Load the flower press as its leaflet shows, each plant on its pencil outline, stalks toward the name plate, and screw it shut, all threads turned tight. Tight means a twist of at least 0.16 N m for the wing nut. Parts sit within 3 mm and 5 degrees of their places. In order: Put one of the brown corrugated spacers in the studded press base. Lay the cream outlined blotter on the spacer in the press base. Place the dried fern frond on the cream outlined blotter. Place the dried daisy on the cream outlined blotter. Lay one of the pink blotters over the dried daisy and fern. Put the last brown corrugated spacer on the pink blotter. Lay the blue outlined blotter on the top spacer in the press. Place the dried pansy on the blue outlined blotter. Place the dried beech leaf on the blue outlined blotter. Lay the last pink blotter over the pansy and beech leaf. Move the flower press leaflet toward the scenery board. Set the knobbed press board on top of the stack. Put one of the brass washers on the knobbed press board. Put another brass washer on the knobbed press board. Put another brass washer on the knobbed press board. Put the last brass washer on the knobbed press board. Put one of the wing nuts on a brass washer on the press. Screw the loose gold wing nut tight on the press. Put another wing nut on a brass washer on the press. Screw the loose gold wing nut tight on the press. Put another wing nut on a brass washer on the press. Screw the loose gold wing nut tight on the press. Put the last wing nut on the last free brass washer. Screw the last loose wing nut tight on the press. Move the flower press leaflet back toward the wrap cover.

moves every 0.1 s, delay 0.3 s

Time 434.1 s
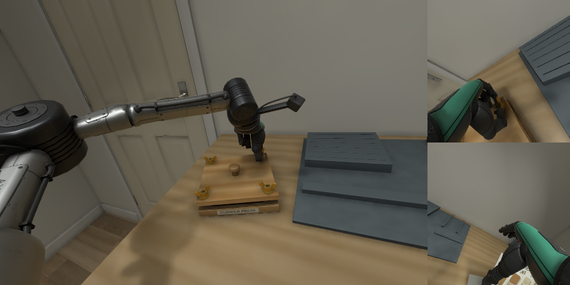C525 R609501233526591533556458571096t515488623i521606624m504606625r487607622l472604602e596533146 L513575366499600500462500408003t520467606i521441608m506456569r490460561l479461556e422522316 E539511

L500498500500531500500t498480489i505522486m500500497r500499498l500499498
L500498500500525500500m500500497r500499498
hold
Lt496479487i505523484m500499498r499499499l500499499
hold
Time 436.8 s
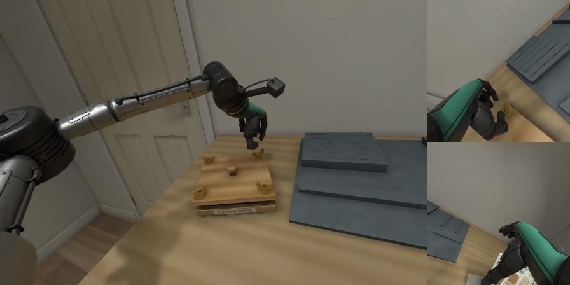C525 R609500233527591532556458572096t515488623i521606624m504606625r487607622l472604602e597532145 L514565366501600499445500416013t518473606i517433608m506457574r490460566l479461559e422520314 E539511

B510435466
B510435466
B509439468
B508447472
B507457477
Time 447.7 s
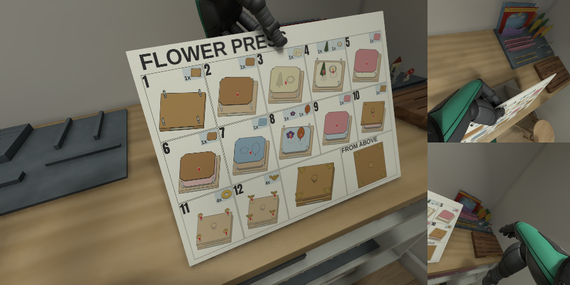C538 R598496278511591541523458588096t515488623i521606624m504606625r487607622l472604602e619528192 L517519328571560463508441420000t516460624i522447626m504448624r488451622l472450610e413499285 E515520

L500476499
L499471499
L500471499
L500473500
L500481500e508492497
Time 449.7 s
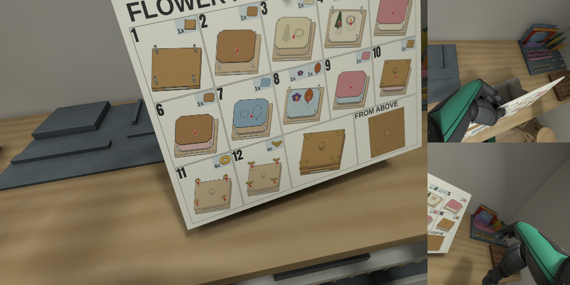C538 R597496278511591540523458588096t515488623i521606624m504606625r487607622l472604602e617528194 L517503328571560463508441420000t516462624i526450625m504448624r487449622l472450610e414494280 E515520

Li499515493r501506497 B486512525
hold
L504500502t504472487i501514494m501503499r501504498
hold
L500499500499500500500
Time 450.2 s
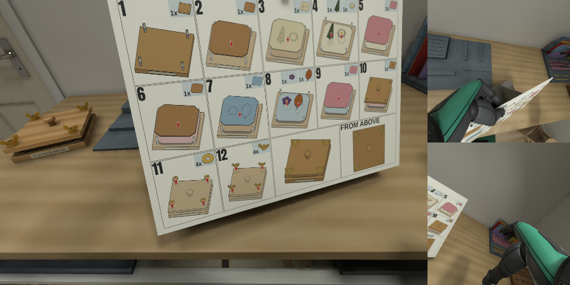C537 R597496278512591541523458588096t515488623i521606624m504606625r487607622l472604602e620528193 L517503328572559463507441419000t514461624i518448626m504448624r488451621l472450610e419494284 E515520

L497498498
Lt504473487i500515493r501505498
hold
hold
L489499499499503500500
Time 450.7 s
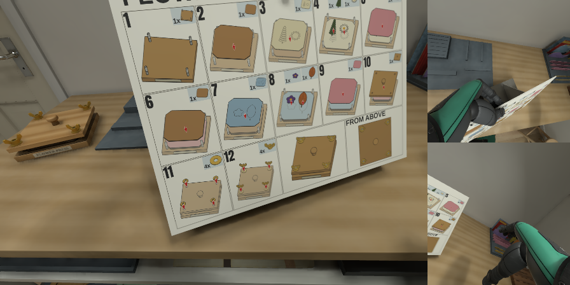C538 R597496278511591541523458588096t515488623i521606624m504606625r487607622l472604602e619528192 L517503328571559463508441420000t514461624i519447626m504448624r488450621l472450610e418494284 E515520

L475499498498507501500
L461499498498511501500
L453500498497513501500
L448500498497514502500e477512496
L449502497497515502500e480510495
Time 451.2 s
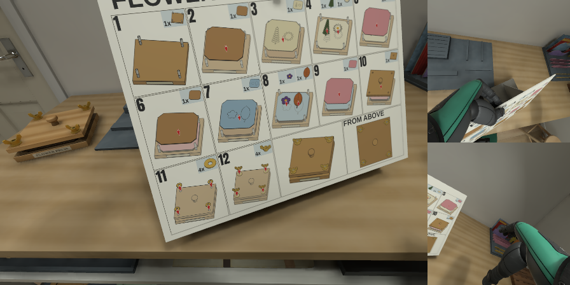C538 R598496278511591541523458588096t515488623i521606624m504606625r487607622l472604602e619528192 L511504328569560458504440420000t514460624i518447625m504448625r488450621l472450610e413497284 E515520

L458507497497513502500
L469516498497510501500
L483521499498505501500
L494520499
L500512499
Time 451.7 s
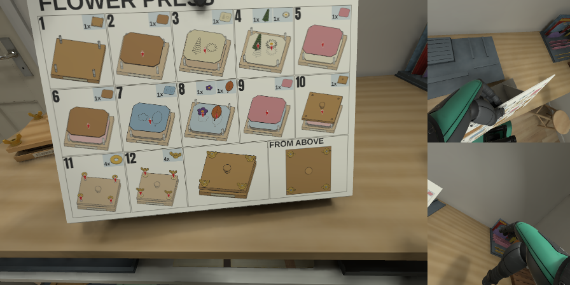C538 R597496278511591541523458588096t515488623i521606624m504606625r487607622l472604602e619528192 L488506326556559442487436424000t514460624i517447625m504448625r488450621l472450610e403503282 E515520

L500504499
hold
hold
L500499500
L501502500500501499500
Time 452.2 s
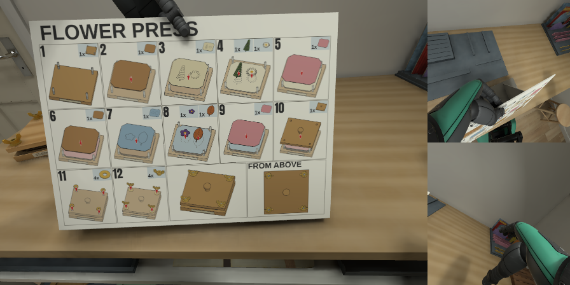C538 R597496278511591541523458588096t515488623i521606624m504606625r487607622l472604602e619528192 L485513325554559440485436425000t514460624i517447625m504448625r488450621l472450610e400506282 E515520

L501508501501503497500
L501512501501504495500
L500512501501504495500
L500511501
L500510500500501499500
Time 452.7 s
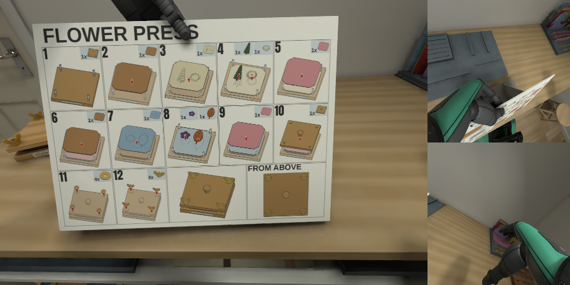C538 R597496278511591541523458588096t515488623i521606624m504606625r487607622l472604602e619528192 L485515326554558439482437424000t514460624i517447625m504448625r488450621l472450610e399508282 E515520

L500507500
hold
Lm500502499r500503498
hold
hold
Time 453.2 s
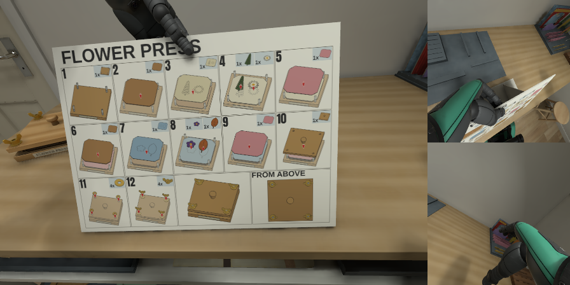C538 R597496278511591541523458588096t515488623i521606624m504606625r487607622l472604602e619528192 L485519326555556438477439424000t515461624i518448625m504448624r488451621l472450610e397511283 E515520

Lt502479491i502512495m500501500r501502499
Lt501493498i501504499r500501500
Lt500501500i499500500m500499500r500499500l500499500
L501505499t500501500i498499500l500498500
L501504499500500500500t499501500i499498500m500497500r500497500l500497500
Lt499501499i500497500m500497500r500497500l500497500
Lt499504499i500492500m500493500r500492500l500493500
Lt500510499i501487501m500488501r500486501l500484500
